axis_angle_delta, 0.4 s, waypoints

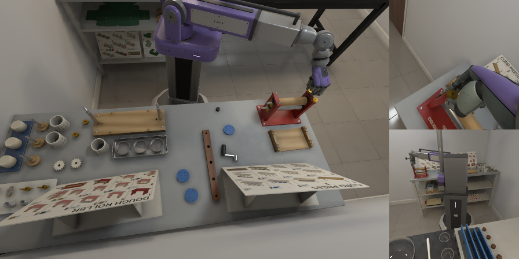R 263 689 1036, -1 -1 -100, 81 59 -2, 17, tips 15 30 122, 23 63 122, 6 62 122, -8 28 68, -16 30 59. Base. Camera 903 176 1705, -44 -1 -90, -16 98 7

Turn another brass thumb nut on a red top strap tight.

position: 0.3 0.0 0.1; rotation: 0.00 -0.02 -1.00 56.7; gripper: 0.3; thumb: 0.2 1.5 -0.5; index: -0.1 -0.6 -0.1; middle: 0.0 -0.4 -0.1; ring: 0.0 0.0 -0.4; little: 0.0 0.1 -0.1
base: 0.0 0.0 0.0
